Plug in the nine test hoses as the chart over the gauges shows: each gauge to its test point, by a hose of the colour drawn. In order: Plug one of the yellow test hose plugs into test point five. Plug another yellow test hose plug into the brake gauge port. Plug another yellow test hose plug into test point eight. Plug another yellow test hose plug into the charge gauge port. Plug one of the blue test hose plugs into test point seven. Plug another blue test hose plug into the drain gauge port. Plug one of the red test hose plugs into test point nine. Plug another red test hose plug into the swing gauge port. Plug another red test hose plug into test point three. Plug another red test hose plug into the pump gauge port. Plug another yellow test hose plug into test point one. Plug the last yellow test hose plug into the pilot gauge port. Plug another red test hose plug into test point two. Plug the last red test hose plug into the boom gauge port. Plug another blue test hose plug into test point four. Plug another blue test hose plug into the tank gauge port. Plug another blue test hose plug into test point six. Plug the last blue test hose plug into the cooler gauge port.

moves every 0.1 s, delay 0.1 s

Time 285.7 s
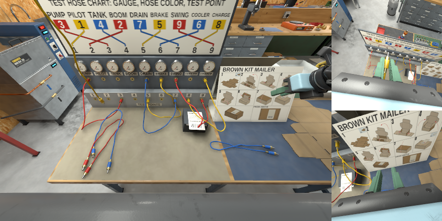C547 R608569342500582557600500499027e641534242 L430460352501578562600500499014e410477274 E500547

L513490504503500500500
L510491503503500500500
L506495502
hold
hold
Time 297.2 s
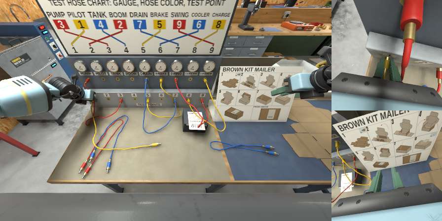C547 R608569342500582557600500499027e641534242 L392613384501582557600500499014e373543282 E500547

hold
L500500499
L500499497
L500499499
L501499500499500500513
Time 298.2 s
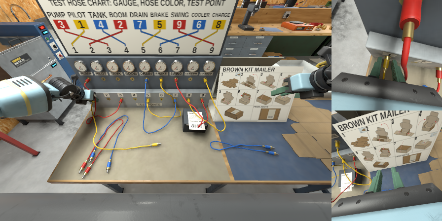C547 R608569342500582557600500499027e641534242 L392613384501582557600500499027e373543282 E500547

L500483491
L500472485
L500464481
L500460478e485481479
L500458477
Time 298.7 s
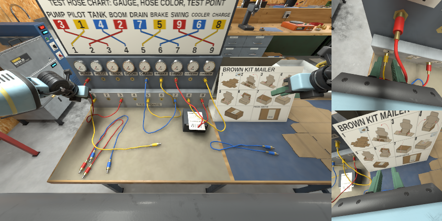C547 R608569342500582557600500499027e641534242 L392601378501582557600500499027e368538276 E500547

L500459478
L500463479
L500471484
L500480490
L500490495
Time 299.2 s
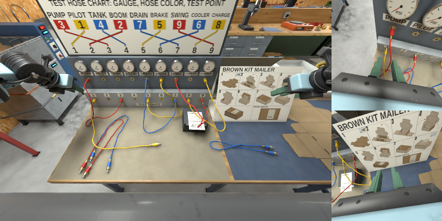C547 R608569342500582557600500499027e641534242 L392581367501582557600500499027e361531265 E500547

hold
hold
hold
L508496496500503500500
L517492492500506500500
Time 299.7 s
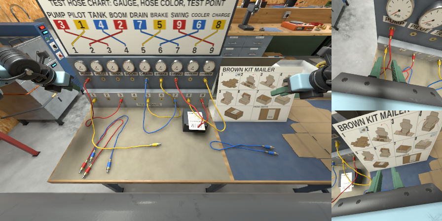C547 R608569342500582557600500499027e641534242 L392579366501582557600500498027e361531264 E500547

L529489486500511500500
L540490481500515500500
L548493477501518500500e500495498
L552498475500519499500
L554502475500519499500
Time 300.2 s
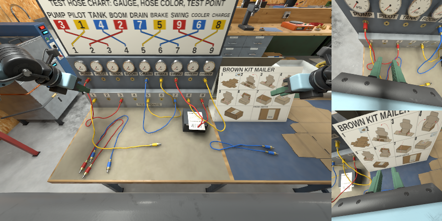C547 R608569342500582557600500499027e641534242 L412574356515582556596500473027e360529262 E500547

L554507475500519500500
L553511475500519500500
L552515475500518499500e507500513
L551519475500517499500e509500516
L550521476500517499500e511503519
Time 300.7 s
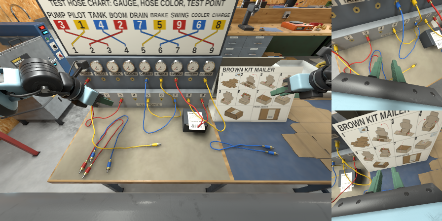C547 R608569342500582557600500499027e641534242 L441580342534581547581500442027e362529267 E500547

L549525476500517499500e514505522
L547528477500517500500e516506524
L545532478500517500500e519510526
L543534479500516499500e521514526
L541539480500515499500
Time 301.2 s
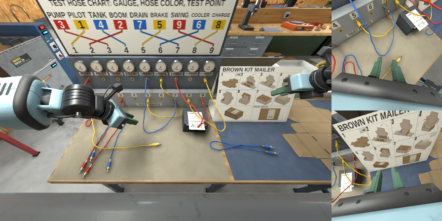C547 R608569342500582557600500499027e641534242 L467595329547581535559500419027e371532279 E500547

L537541482500514499500
L531542485500513500500
L523539488500510500500
L514532492
L506522496
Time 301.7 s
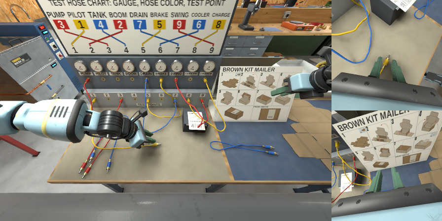C547 R608569342500582557600500499027e641534242 L484617320554581523539500408027e383544291 E500547

L502511499
hold
L500500500500501500500
hold
hold
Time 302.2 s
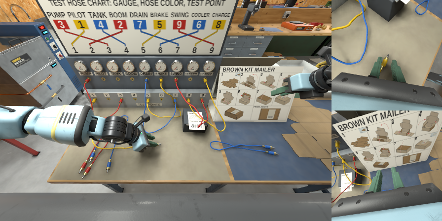C547 R608569342500582557600500499027e641534242 L485621320554581522539500408027e385549292 E500547

L500506501500499500500
L501512502500499501500
L502515502
L502515501
L501515500e505506502
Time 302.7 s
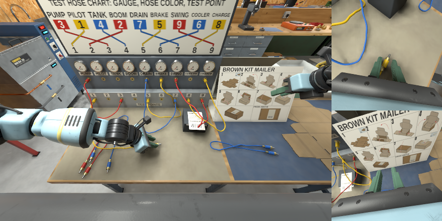C547 R608569342500582557600500499027e641534242 L486626321553582523539500408027e387551293 E500547

L500512500e504504502
L499506500500500501500e502503500
Le500502500
L500501500
L500501500500500500473
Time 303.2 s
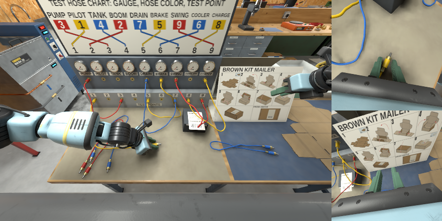C547 R608569342500582557600500499027e641534242 L486630321553582523539500408027e388554293 E500547

hold
L500501501
hold
hold
hold
L499490500
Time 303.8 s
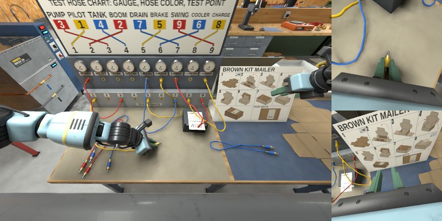C547 R608569342500582557600500499027e641534242 L486630321553582523539500408013e388554293 E500547

L498478500500499500500
L494462501500498500500
L490452501500496500500
L484444502500492500500e482465488
L479443504499489500500
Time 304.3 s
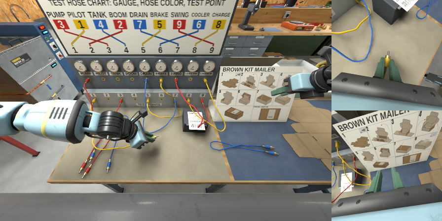C547 R608569342500582557600500499027e641534242 L482612321551582526544501410013e384545291 E500547

L474444507499487500500
L470446510500485500500
L466449514500484500500
L462452518500483500500e482478474
L459458523500482501500
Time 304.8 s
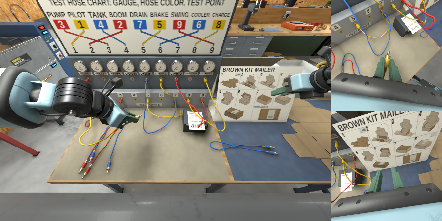C547 R608569342500582557600500499027e641534242 L466582326543582538566500425013e372529280 E500547

L456464526500481501500
L454472531499480500500
L453478536500479500500
L453487540500479501500
L453495542500479501500e501498501
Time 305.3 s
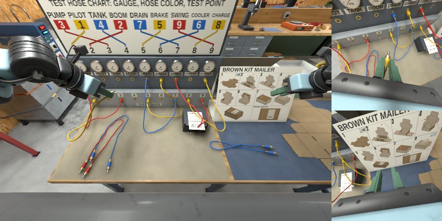C547 R608569342500582557600500499027e641534242 L442566343526582550589499454013e365524270 E500547

L456504544500480501500e504499506
L458512546501481501500e507501511
L463521547501483500500
L467526547500484500500
L474529544500486501500
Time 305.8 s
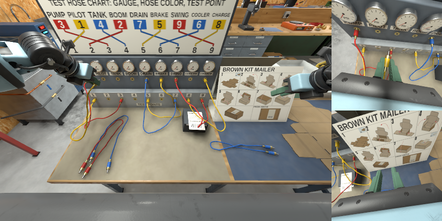C547 R608569342500582557600500499027e641534242 L419572367508583556599499488013e368525274 E500547

L481530539501490501500
L489525529501495501500
L495517520
L499509510
hold
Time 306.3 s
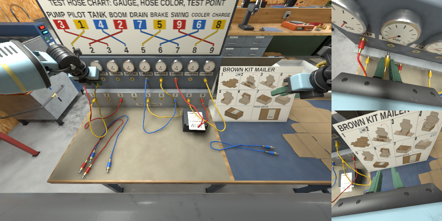C547 R608569342500582557600500499027e641534242 L411584384500583556600500501013e376530284 E500547

hold
hold
hold
hold
L501500500
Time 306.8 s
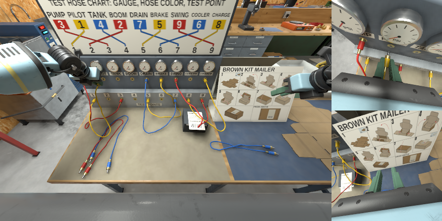C547 R608569342500582557600500499027e641534242 L412584384500582557600500500013e377530285 E500547

hold
hold
hold
L502500506
L503500511499500500500
L502500513
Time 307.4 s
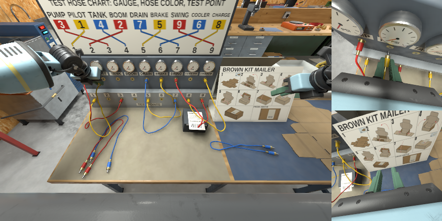C547 R608569342500582557600500499027e641534242 L412584386500583556600500500013e378531286 E500547

L500500512
L499499512
L501499513
L500499515
L500499516
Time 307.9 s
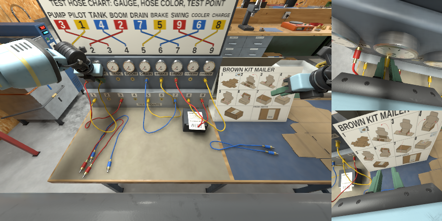C547 R608569342500582557600500499027e641534242 L413584391500584554600500500013e383531291 E500547

L500499515
L500499511
L500499508
L500499504e497496497
L500500502
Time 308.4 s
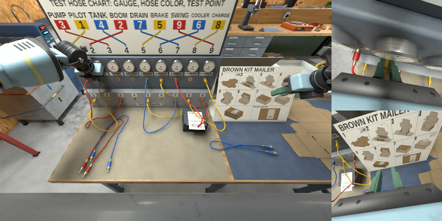C547 R608569342500582558600500499027e641534242 L413584392500584554600500500013e385532292 E500547

L501500501
hold
hold
L501500499
L501500498
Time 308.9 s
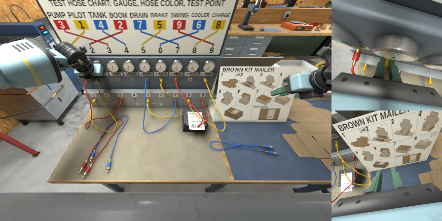C547 R608569342500582557600500499027e641534242 L412584392500583555600500500013e383531291 E500547

hold
L501500500499500500513
hold
hold
L499500500
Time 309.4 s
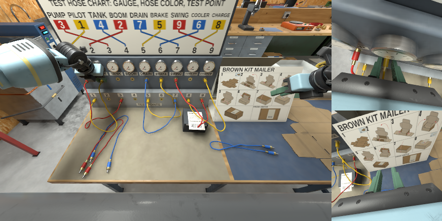C547 R608569342500582557600500499027e641534242 L413584392500583555600500500026e383531291 E500547

hold
hold
hold
L500492494
L500483487
L501475475
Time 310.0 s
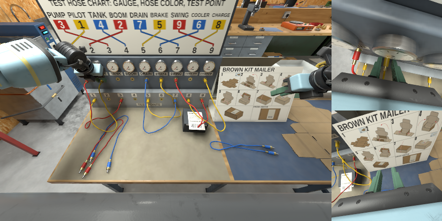C547 R608569342500582557600500499027e641534242 L413583391500583555600500501026e382530290 E500547

L501475462
L501488451500497500500
L502504445500491500500
L502514449500480500500
L502517456500469499500
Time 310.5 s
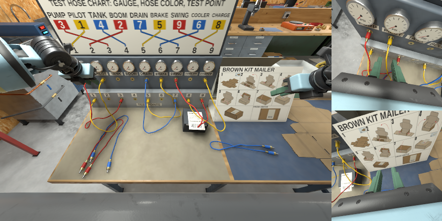C547 R608569342500582557600500499027e641534242 L413575369496583556600500507026e370526277 E500547

L502518461500463499500
L502518464499462500500
L501519465499461500500
L501519465500461500500
L501518465500462501500e516503518
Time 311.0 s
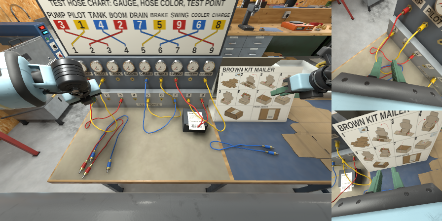C547 R608569342500582557600500499027e641534242 L414585348464583542575499566026e372528280 E500547

L501518466499462501500
L501518466500462500500e515506515
L501518466500462500500e514497512
L501517467500462500500e512493509
L501516467500462500500e508495506
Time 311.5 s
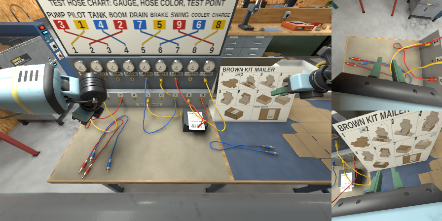C547 R608569342500582557600500499027e641534242 L414595329445583508513500599026e380529287 E500547

L501518466499462500500e501504502
L501518467500462500500e495511498
L500518467500463500500e490513493
L500519466500463500500e486514489
L501520466500462500500e483514486
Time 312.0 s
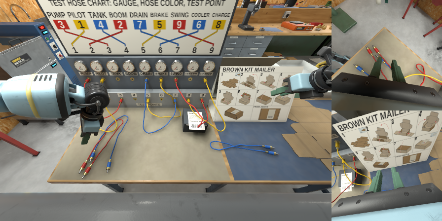C547 R608569342500582557600500499027e641534242 L414604311454583470445500584026e379532288 E500547

L501521467500463500500e481514482
L501522470500467500500
L501523473500472500500
L500523480500483500500
L500519489
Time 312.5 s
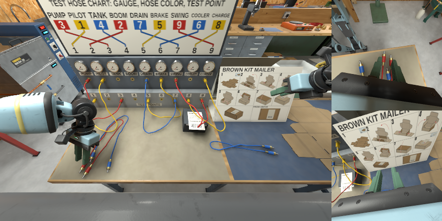C547 R608569342500582557600500499027e641534242 L415616294481583448406500533026e370540279 E500547

L501511496
hold
L500500500
hold
hold
hold
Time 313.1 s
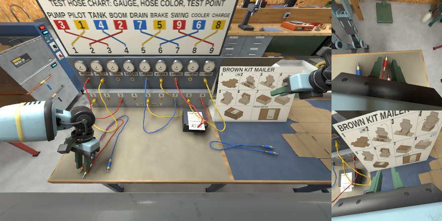C547 R608569342500582557600500499027e641534242 L415622291484583447404500528026e369542277 E500547

L500505499499499500497
L501512498499499500496
L501516498499499500500
L501516499
L501514499
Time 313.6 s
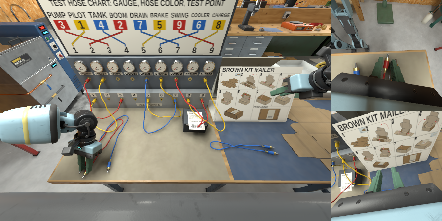C547 R608569342500582557600500499027e641534242 L415627290485582445404500527022e370545278 E500547

L500512500500500500496
L499507500
L498502500
L498501500500500500481
hold
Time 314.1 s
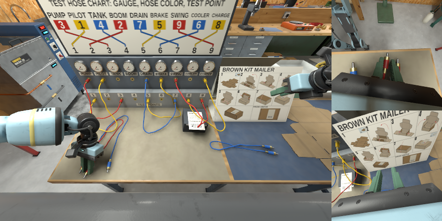C547 R608569342500582557600500499027e641534242 L415630290485582445404501527014e371547279 E500547

hold
hold
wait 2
L500491501500504500500
L501479503501510500500
L505463506502517500500
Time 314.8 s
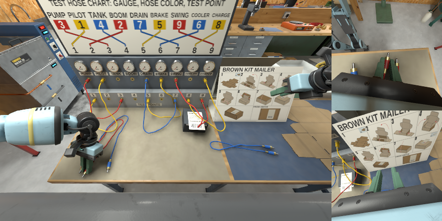C547 R608569342500582557600500499027e641534242 L415628291483582446405501531014e371546279 E500547

L507451508501523500500
L510445512501528499500
L513443515502532498500
L516444519502535498500e518460514
L518446521502537498500e523449513
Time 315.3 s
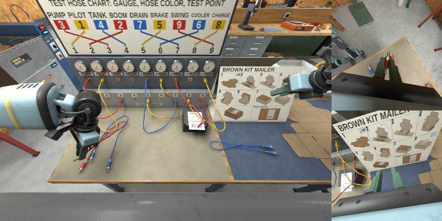C547 R608569342500582557600500499027e641534242 L420600297462585465432500574014e374535283 E500547

L520450523501537497500e523451508
L521454525501537496500e521455502
L521455525501538496500e517463498
L521455525500538496500e512467494
L521455525499538495500e509469489
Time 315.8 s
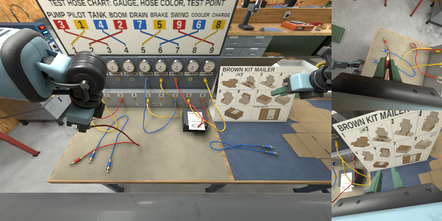C547 R608569342500582557600500499027e641535242 L431573309454589499498500600014e385510286 E500547

L521455526499538495500e506476489
L521455525498538496500e501487492
L520451525498537496500e500490493
L518451523497536497500e501491494
L516449520497535497500e501490493
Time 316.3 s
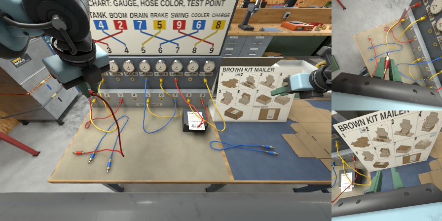C547 R608569342500582557600500499027e641534242 L443548323470592524564500577014e388498281 E500547

L514446516497532498500
L512445513498528498500
L509447510498524499500
L506446509498522500500
L505447507498520500500e516484498
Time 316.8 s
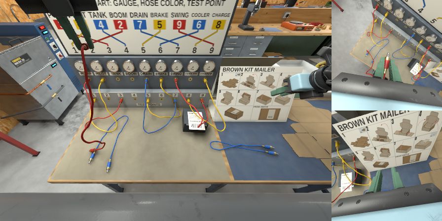C547 R608569342500582557600500499027e641534242 L449518330489594531594500533014e391493279 E500547

L506448505498519500500e519482497
L513454504498517500500
L523463504498515500500
L534482504499509500500
L542501502500504500500
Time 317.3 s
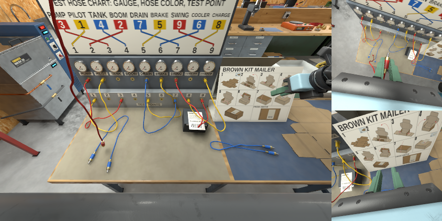C547 R608569342501582557600500499027e641534242 L457494332500596529600500501014e403484279 E500547

L544511501
L543513500
L543513500e529497506
L543512500501500500500
L540511500
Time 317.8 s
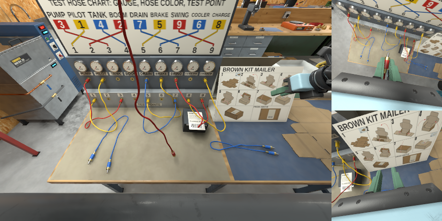C547 R608569342501582557600500499027e641534242 L481499332500596529600500499014e419482284 E500547

L534510501
L521507502
L507503503
L492499508503500499500
L481498513505500500500
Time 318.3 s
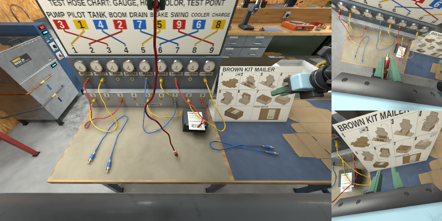C547 R608569342500582557600500499027e641534242 L493503333500595530600500499014e430483286 E500547

L475497517506500500500
L473497518507500500500
L470500518507500500500
L468506515506500500500
L466516507504500500500e464508496
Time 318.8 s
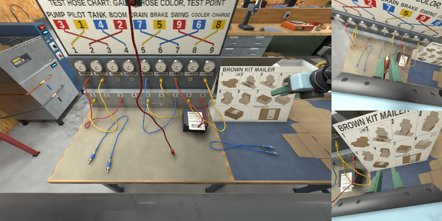C547 R608569342500582557600500499027e641534242 L479502343500591542600500500014e419484286 E500547

L465525500503500500500
L467532494
L468536490
L469536489
L470537488
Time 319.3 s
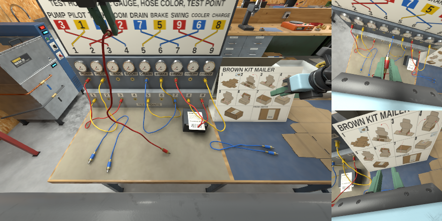C547 R608569342500582557600500499027e641534242 L460518341501589546600500500014e397492283 E500547

L474542483
L479547477500500500500
L486551474501500500500
L490555474502500500500
L492558481502500500500
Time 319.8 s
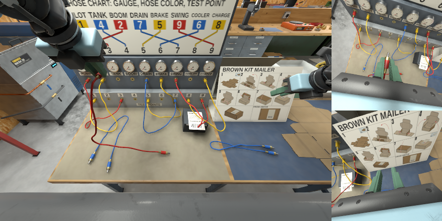C547 R608569342500582557600500499027e641534242 L449544331500588547600500500014e379506278 E500547

L492559489503500500500
L492559500503501500500e488526499
L491559510503501500500e493526502
L489557520503500500500e496529505
L487553528503500500500e497528505
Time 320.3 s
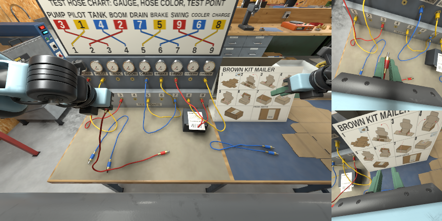C547 R608569342500582557600500499027e641534242 L444576330500585552600500499014e371520277 E500547

L484548536503500500500e499525505
L480543541503500500500e501522505
L477538544e502518505
L473534546502500500500e502516505
L468528547e503513505
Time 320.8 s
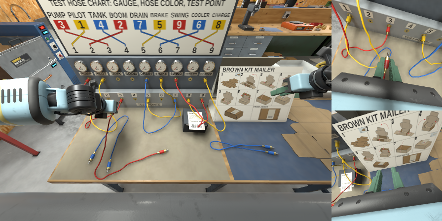C547 R608569342500582557600500499027e641534242 L434601351500583555600500500014e371534280 E500547

L465524546e504511505
L464518543e505508505
L466515537501500500500e505506505
L472510527
L480505518
